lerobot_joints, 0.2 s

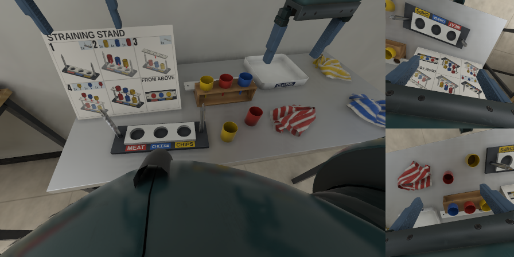R joints -16 129 32 111 -52 86 -144, 376 -300 294, 0 0 -100, 0 100 0, 110. L joints 135 27 -107 86 129 -98 55, 437 119 363, 0 0 -100, 0 100 0, 110. Torso joints 394. Base. Head -11 54. Camera 102 -14 462, 57 -12 -81, -20 -98 0
{"right_j1.pos": -16.3, "right_j2.pos": 128.8, "right_j3.pos": 32.2, "right_j4.pos": 110.6, "right_j5.pos": -51.6, "right_j6.pos": 86.4, "right_j7.pos": -144.0, "right_grip.pos": 100, "left_j1.pos": 135.0, "left_j2.pos": 27.1, "left_j3.pos": -107.5, "left_j4.pos": 85.8, "left_j5.pos": 129.0, "left_j6.pos": -98.1, "left_j7.pos": 55.3, "left_grip.pos": 100, "t1.pos": 394.4, "forward.pos": 0.0, "left.pos": 0.0, "turn_left.pos": 0.0, "pan.pos": -11.5, "tilt.pos": 54.3}

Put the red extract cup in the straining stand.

{"right_j1.pos": -15.9, "right_j2.pos": 128.8, "right_j3.pos": 32.2, "right_j4.pos": 111.1, "right_j5.pos": -51.6, "right_j6.pos": 86.5, "right_j7.pos": -143.6, "right_grip.pos": 100, "left_j1.pos": 135.3, "left_j2.pos": 27.6, "left_j3.pos": -107.4, "left_j4.pos": 86.4, "left_j5.pos": 129.0, "left_j6.pos": -98.0, "left_j7.pos": 55.5, "left_grip.pos": 100, "t1.pos": 394.3, "forward.pos": 33.8, "left.pos": -8.0, "turn_left.pos": -1.4, "pan.pos": -11.5, "tilt.pos": 54.3}
